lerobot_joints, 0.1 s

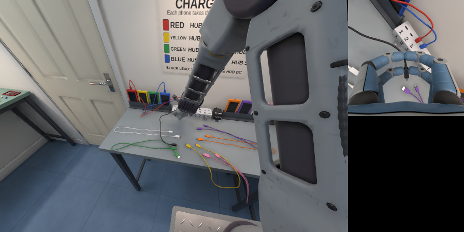R joints -27 31 124 34 -20 26, 836 231 952, 67 12 -74, 63 -62 47, 0, tips 19 -9 129, 18 4 130, -18 12 131, -18 -12 131. Torso joints 438. Base. Head 9 42. Camera 282 202 1415, 73 11 -67, 15 -99 0
{"j1.pos": -26.6, "j2.pos": 30.8, "j3.pos": 124.1, "j4.pos": 34.3, "j5.pos": -19.6, "j6.pos": 25.6, "grip.pos": 0, "thumb_x.pos": 18.6, "thumb_y.pos": -9.2, "thumb_z.pos": 129.4, "index_x.pos": 18.4, "index_y.pos": 4.2, "index_z.pos": 129.7, "middle_x.pos": -18.4, "middle_y.pos": 11.6, "middle_z.pos": 130.9, "ring_x.pos": -18.4, "ring_y.pos": -11.6, "ring_z.pos": 130.7, "t1.pos": 437.7, "forward.pos": 0.0, "left.pos": 0.0, "turn_left.pos": 0.0, "pan.pos": 8.7, "tilt.pos": 42.4}

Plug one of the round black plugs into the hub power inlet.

{"j1.pos": -24.5, "j2.pos": 32.9, "j3.pos": 123.9, "j4.pos": 38.3, "j5.pos": -30.2, "j6.pos": 33.8, "grip.pos": 0, "thumb_x.pos": 18.6, "thumb_y.pos": -7.8, "thumb_z.pos": 129.0, "index_x.pos": 18.4, "index_y.pos": 3.1, "index_z.pos": 128.9, "middle_x.pos": -18.4, "middle_y.pos": 8.0, "middle_z.pos": 129.2, "ring_x.pos": -18.4, "ring_y.pos": -8.0, "ring_z.pos": 129.1, "t1.pos": 437.7, "forward.pos": 0.0, "left.pos": 0.0, "turn_left.pos": 0.0, "pan.pos": 8.6, "tilt.pos": 42.4}
